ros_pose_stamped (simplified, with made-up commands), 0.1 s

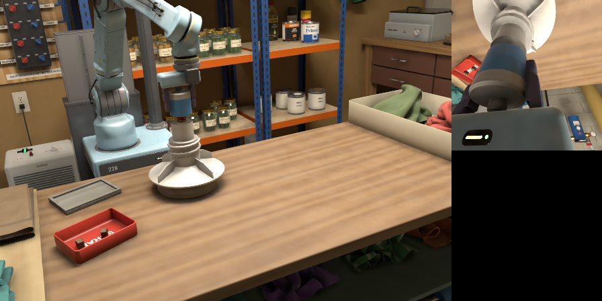R 552 131 233, 0 0 -100, 0 100 0, 57. Base. Camera 1591 -224 521, -86 37 -37, 42 91 -6
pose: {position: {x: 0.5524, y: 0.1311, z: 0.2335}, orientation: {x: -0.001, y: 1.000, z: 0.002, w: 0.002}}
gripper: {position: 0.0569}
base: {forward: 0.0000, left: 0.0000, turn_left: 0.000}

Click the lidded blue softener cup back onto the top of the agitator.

pose: {position: {x: 0.5524, y: 0.1311, z: 0.2195}, orientation: {x: -0.001, y: 1.000, z: 0.001, w: 0.002}}
gripper: {position: 0.0460}
base: {forward: 0.0000, left: 0.0002, turn_left: 0.000}
